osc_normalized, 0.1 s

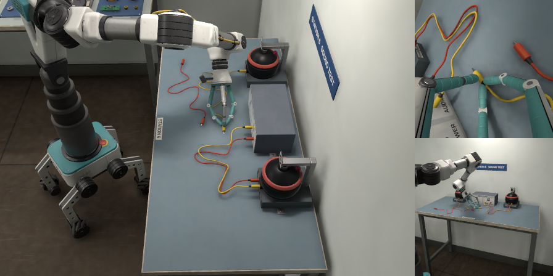R 388 -601 10, -39 -58 -71, 40 59 -70, 8, tips 0 -17 199, 7 2 197, -7 2 197. Base. Camera -284 -1325 1128, 40 49 -77, 77 -63 0

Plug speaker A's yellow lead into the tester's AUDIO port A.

[0.000, 0.000, 0.000, 0.000, 0.000, 0.000, 0.95, 0.000, 0.000, 0.000, 0.000, 0.000, 0.000, 0.000, 0.000, 0.000, 0.000, 0.000, 0.000]
